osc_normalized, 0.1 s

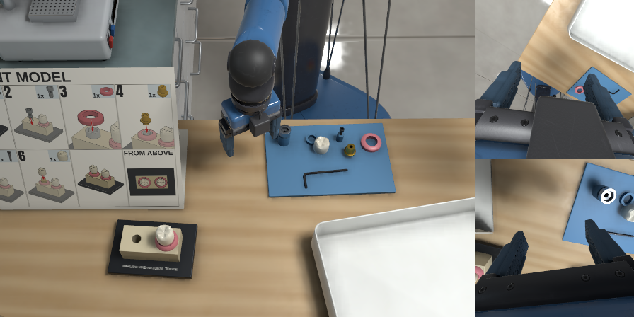R 366 -411 118, 0 0 -100, 0 100 0, 84. L 638 -3 266, 0 0 -100, 0 -100 0, 94. Base. Camera 885 -678 1039, -46 21 -86, 43 90 -1

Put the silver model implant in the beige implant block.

[-0.031, 0.109, -0.014, 0.000, 0.000, 0.000, 0.06, 0.000, 0.000, 0.000, 0.000, 0.000, 0.000, -1.00, 0.000, 0.000, 0.000]
